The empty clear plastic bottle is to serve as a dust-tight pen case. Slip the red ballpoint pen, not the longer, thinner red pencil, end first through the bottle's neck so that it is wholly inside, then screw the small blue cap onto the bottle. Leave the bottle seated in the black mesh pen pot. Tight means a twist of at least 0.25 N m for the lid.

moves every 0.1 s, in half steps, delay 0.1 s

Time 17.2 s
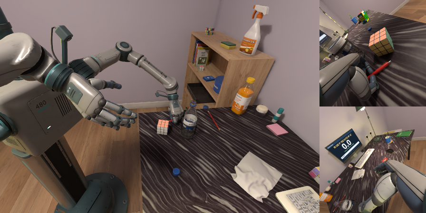C537 R478558331567551554546528416093t515490622i521603619m504605623r487605619l472601598e391539254 L524658419500600501470500595000t518462603i519443603m507468574r492472568l483470559e449572474

L500490500i501504499m500499499
L500486500m500499500r500499499
L500484500i501503498m500499501l500499502
L500482500
L500482500m500500502
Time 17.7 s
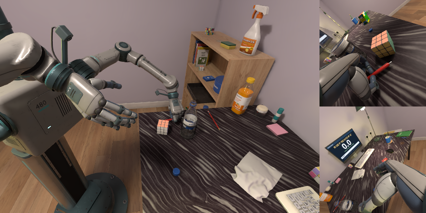C537 R478558331567551554546528416093t515490622i521603619m504605623r487605619l472601598e391539254 L524655420500600501470499595000t518462604i520443604m507467573r492471567l483469559e448573475

L500482500l501500502
hold
L500496500r499499500
hold
hold
L500492502498498502500
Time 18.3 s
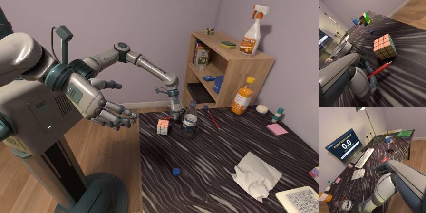C537 R478558331567551554546528416093t515490622i521603619m504605623r487605619l472601598e391539254 L524652419500600501470500595000t518462604i520443603m507467574r492470568l483469560e446574476

L500482502493496505500
L502468502489492509500
L504454502484490512500
L506442499478486517500
L509436495475484519500
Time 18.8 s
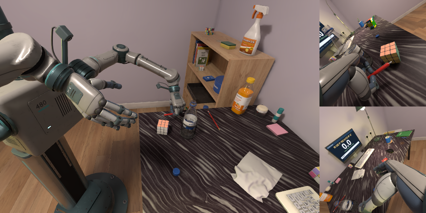C537 R478558331567551554546528416093t515490622i521603619m504605623r487605619l472601598e391539254 L524642419491599487462508592000t518462604i520443603m507467574r492470568l483469560e444577477

L513434492475482521500
L516434488475482521500
L518436484475484521500
L518436482475482521500
L518436482475482521500
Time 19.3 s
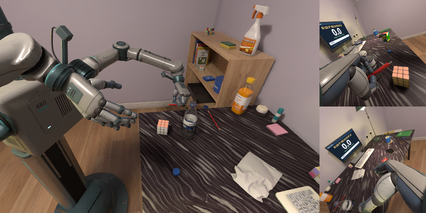C537 R478558331567551554546528416093t515490622i521603619m504605623r487605619l472601598e391539254 L528625415478591465447519582000t518462604i520443603m507467574r492470568l483469560e446572476

L518436484473482519500
L518438484473482519500
L518436482473482521500
L516438482475482521500
L518438482475482521500
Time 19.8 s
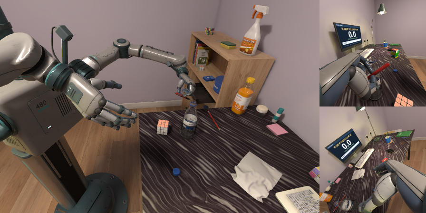C537 R478558331567551554546528416093t515490622i521603619m504605623r487605619l472601598e391539254 L533605409470573438428525565000t518462604i520443603m507467574r492470568l483469560e448568474

L518436482473482519500
L516436482473482519500
L514438482475482519500
L517436480475482521500
L517438480473482521500
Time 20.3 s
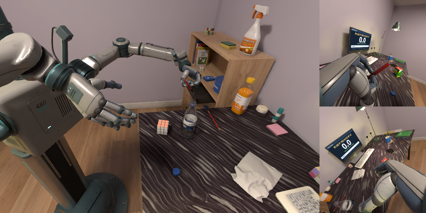C537 R478558331567551554546528416093t515490622i521603619m504605623r487605619l472601598e391539254 L537589404471553420415524547000t518462604i520443603m507467574r492470568l483469560e448567474

L516436482473482519500
L516438482475482519500
L515438480475482521500e493510505
L514444482473482519500e495516505
L514456484473482519500e493522507
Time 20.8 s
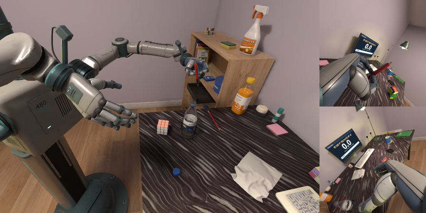C537 R478558331567551554546528416093t515490622i521603619m504605623r487605619l472601598e391539254 L542571398477527406405516527000t518462604i520443603m507467574r492470568l483469560e447567474

L510478487475482519500
L505506491475482519500
L503528494478484517500
L500542498482486516500
L498536500487490510500
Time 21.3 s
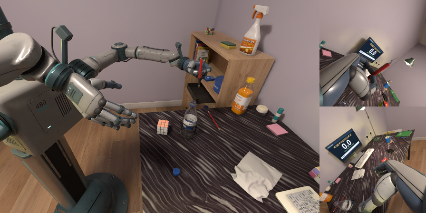C537 R478558331567551554546528416093t515490622i521603619m504605623r487605619l472601598e391539254 L544570395491502400401503510000t518462604i520443603m507467574r492470568l483469560e445574477

L498524500491494505500
L500514500
hold
L500500500500500500500
hold
hold
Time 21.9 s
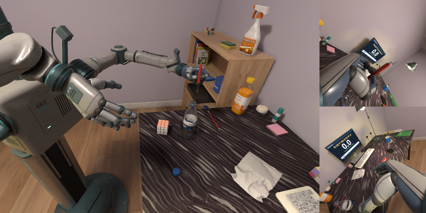C537 R478558331567551554546528416093t515490622i521603619m504605623r487605619l472601598e391539254 L544574395494496400400500506000t518462604i520443603m507467574r492470568l483469560e443578478

L500504498
L499508494502500502500
L497514492503500504500
L495518489503500504500
L495522489503500504500
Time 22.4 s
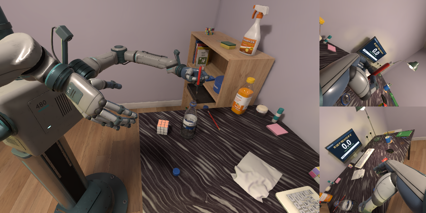C537 R478558331567551554546528416093t515490622i521603619m504605623r487605619l472601598e391539254 L543577394495498400400498506000t518462604i520443603m507467574r492470568l483469560e443578478

L495522489503500504500
L497522492
L497524492502500502500
L499524496
L500526500
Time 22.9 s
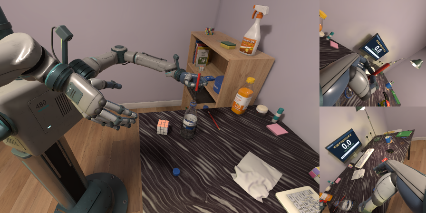C537 R478558331567551554546528416093t515490622i521603619m504605623r487605619l472601598e391539254 L543583392495500400400495505000t518462604i520443603m507467574r492470568l483469560e443578478

L500528500
L500532500
L498540500
L498546500
L500538500
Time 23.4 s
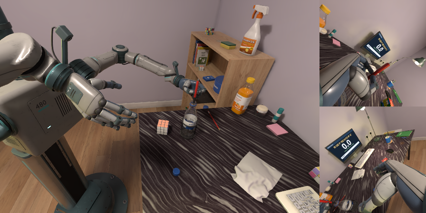C537 R478558331567551554546528416093t515490622i521603619m504605623r487605619l472601598e391539254 L542593392495500400400495505000t518462604i520443603m507467574r492470568l483469560e444577477

L500528500
L500514500
L500504500
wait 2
Lt500499499i500502499r500500499l500500501
Lt501500500i500499500r500499500l501500500
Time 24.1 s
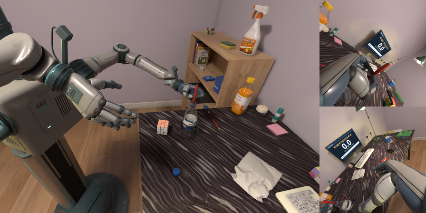C537 R478558331567551554546528416093t515490622i521603619m504605623r487605619l472601598e391539254 L542597392495500400400495505000t518462604i520443603m507467574r492470568l483469560e445576476

Lt500502500i500498500r499500500l501500500
Lt500505500i500496500r500501500l501500500
Lt499509501i499491502m500499503r500500502l500500502
Lt500508501m500498507r500500504l499499504
Li498495501m500498508r500499507l499499505
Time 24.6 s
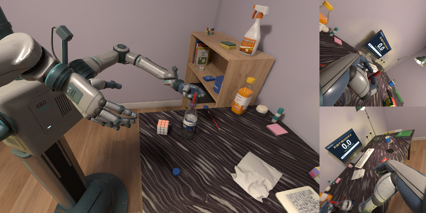C537 R478558331567551554546528416093t515490622i521603619m504605623r487605619l472601598e391539254 L542597392495500400400495505000t518468604i519438604m507467575r492471569l483469560e445576476

Lt500501499m500498508r500499506
Lr500499504l500499506
L500502500r500499502
Lm500499502l500499504
L500502500
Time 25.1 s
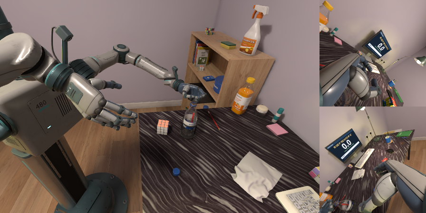C537 R478558331567551554546528416093t515490622i521603619m504605623r487605619l472601598e391539254 L542597392495500400400495505008t517472604i518433605m507465585r492469577l482468568e445576476

L500498502
L501494506l500500501
L500482514504500501500
L501466524510502499500
L500452528517502496500
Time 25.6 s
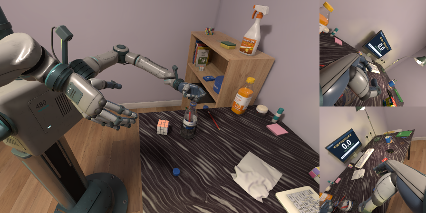C537 R478558331567551554546528416093t515490622i521603619m504605623r487605619l472601598e391539254 L542595394494502400400495506009t517472604i518433605m507464586r492469578l482468570e443579478

L501446526527502495500
L503444525535502496500
L505446525539502497500
L503454521535502496500
L502466516525500497500
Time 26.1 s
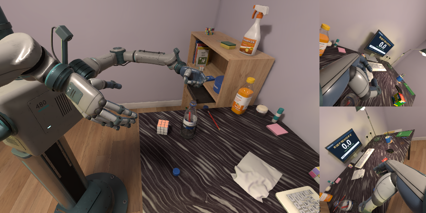C537 R478558331567551554546528416093t515490622i521603619m504605623r487605619l472601598e391539254 L543583400493526404400496507009t517472604i518433605m507464586r492469578l482468570e441580478

L501478508514500498500
hold
L500498500
hold
hold
Lt500501501i500499502m499499501
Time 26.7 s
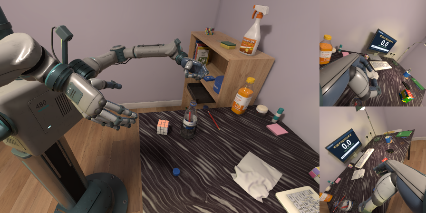C537 R478558331567551554546528416093t515490622i521603619m504605623r487605619l472601598e391539254 L543578403493538408400497506009t517472604i518433605m507464586r492469578l482468570e442578478

Lt501506507i499491509m499494511
Lt502518515i501478514m498475528
L500500500502500500500t500529516i504470511m499455534
Lt498528510i505475504m501446523
Lt497520504i505489501m502460509
Lt498510500i503495499m501474500
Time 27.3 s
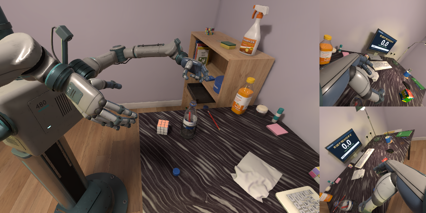C537 R478558331567551554546528416093t515490622i521603619m504605623r487605619l472601598e391539254 L543578403493539408400497506082t517503622i521400620m505413623r492469578l482468570e442578478

Lt499505500
Lt499502500
L500492500502500498500t499488500i501510503m500512500
L500478500504502499500
L499464494512502498500i500511503m500512500
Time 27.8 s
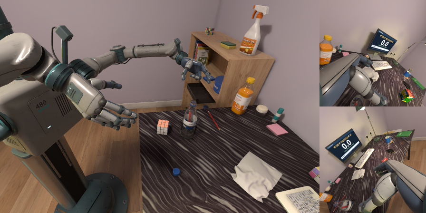C537 R478558331567551554546528416093t515490622i521603619m504605623r487605619l472601598e391539254 L543577403493539408400497506093t515507622i524399620m506398623r492469578l482468570e442577478

L494456483521504497500t500489500i500512502m500512500
L488474466525504495500t500489500i500512501m500512500
L483512445529504494500t500490500i500510500m500510500
L479546431529504494500t500493500i500506500
L475564424529506496500t500495500i500501500
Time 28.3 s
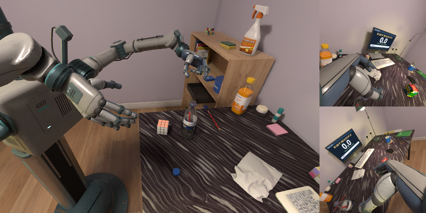C537 R478558331567551554546528416093t515490622i521603619m504605623r487605619l472601598e391539254 L541572396492556417400499509054t515488622i524419623m506419623r492469578l482468570e445570476

L474570420529506496500t500503500m500502500
L474572418529504494500t500497499i499504499m500506499r500501498l501500499
L472574418529504494500t500498500i500501500m500501500r499500500l500500501
L472572420529504494500t500499500i500498500
L472574418531504494500t500492499i500502500m500502500r500500499l501500499e541438445
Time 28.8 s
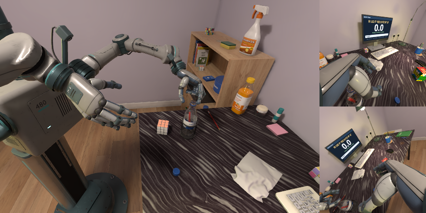C537 R478558331567551554546528416093t515490622i521603619m504605623r487605619l472601598e391539254 L533593373492578438401501514045t515483622i524422623m506424623r491469577l482468570e453556468

L474574420529504496500t500499500i500501500m500498500r501500500l501500501
L474574418529506496500r501500500l501500501
L472572418529506494500i500499500r500500501
L472574420529504494500t500502500r499500500e546456391
L474574420529504494500e545472385
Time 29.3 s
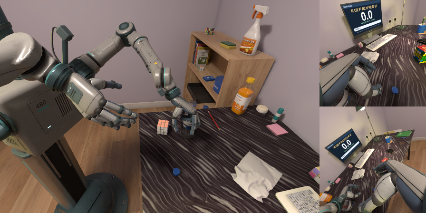C537 R478558331567551554546528416093t515490622i521603619m504605623r487605619l472601598e391539254 L527612354494592460402502519045t515482622i524422623m506422623r492469578l482468571e463543450

L477578429529504494500e541486382
L481586441529504494500e535498385
L487590460527504495500e529514401
L493594479527504495500e527526415
L499580492523504495500e520528434
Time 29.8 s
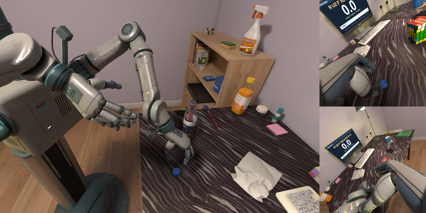C537 R478558331567551554546528416093t515490622i521603619m504605623r487605619l472601598e391539254 L522634337498599487403501523046t515483622i524422623m506421623r491469579l482468571e473541419

L500554498515502496500e511522457
L500532500508500497500e507514479
Le503506492
L500502500
hold
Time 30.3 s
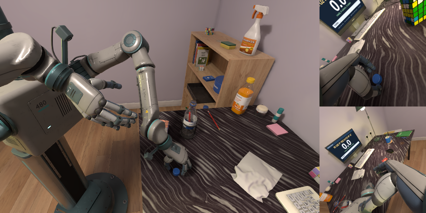C537 R478558331567551554546528416093t515490622i521603619m504605623r487605619l472601598e391539254 L521648337500600500403500525046t515483622i524422623m506421623r491469579l482468571e477546409

hold
L500502502
L501504504
L503506506
L505506507
L505508505
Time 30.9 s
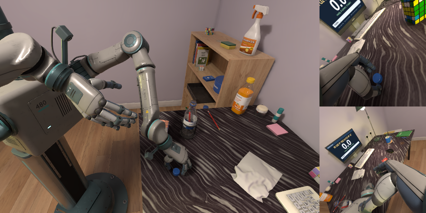C537 R478558331567551554546528416093t515490622i521603619m504605623r487605619l472601598e391539254 L522649338500600500403500525046t515483622i524422623m506421623r491469579l482468571e477546409

L502510502
L500510502
L500510502
L500510500
L500510500
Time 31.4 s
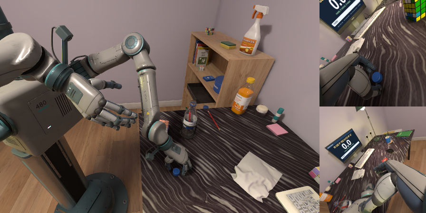C537 R478558331567551554546528416093t515490622i521603619m504605623r487605619l472601598e391539254 L522651338500600500403500525046t515483622i524422623m506421623r491469579l482468571e478548409

L500508500
L500508500
L500500500
hold
hold
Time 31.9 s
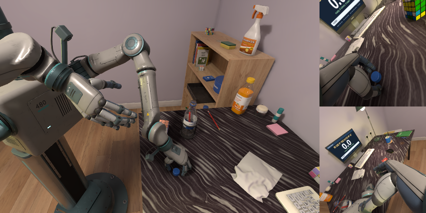C537 R478558331567551554546528416093t515490622i521603619m504605623r487605619l472601598e391539254 L522652338500600500403500525046t515483622i524422623m506421623r491469579l482468571e478548409

hold
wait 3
Lt500495500i500505500m500505500
hold
Li500506500m500505500
Lt500496500i500506500m500505500
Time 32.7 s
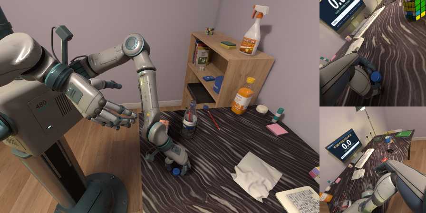C537 R478558331567551554546528416093t515490622i521603619m504605623r487605619l472601598e391539254 L522652338500600500403500525037t515479622i524427623m506426623r491469579l482468571e478548409

L500502500i500506500m500505500
Lt500496500i500506500m500505500
Lt500496500i500506500m500505500
Lt500495500i500506499m500505500
Lt500499500i500502500m500505500
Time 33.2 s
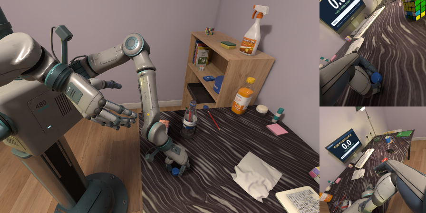C537 R478558331567551554546528416093t515490622i521603619m504605623r487605619l472601598e391539254 L522652338500600500403500525028t515477622i524435623m506434623r491469579l482468571e478548409

Lm500505500
Lm500505500
Lt500494499i499504500m500501500r500500499
Lt501489498i499506499m500502499r500501497l501500498
Lt501484496i499507499m500504498r500501496l502501496
